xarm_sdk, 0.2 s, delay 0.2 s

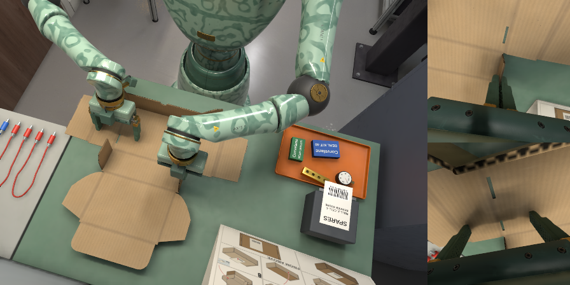R 517 -146 797, 31 2 -95, -7 100 0, 110. L 586 88 850, 18 0 -98, -5 100 -1, 3. Base. Camera 741 188 1591, -34 -6 -94, -33 94 6
right.set_servo_cartesian([517.4, -145.6, 797.0, 179.8, 18.2, -176.2])
right.set_gripper_position(848)
left.set_servo_cartesian([586.1, 87.8, 849.6, -179.3, 10.1, -177.0])
left.set_gripper_position(21)
base.move(0.0, 0.0, 0.0)

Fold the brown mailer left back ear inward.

right.set_servo_cartesian([517.2, -147.3, 780.6, 179.9, 17.5, -177.0])
right.set_gripper_position(849)
left.set_servo_cartesian([543.4, 85.9, 848.1, -179.1, 12.9, -177.4])
left.set_gripper_position(27)
base.move(-0.1, 0.0, 0.0)
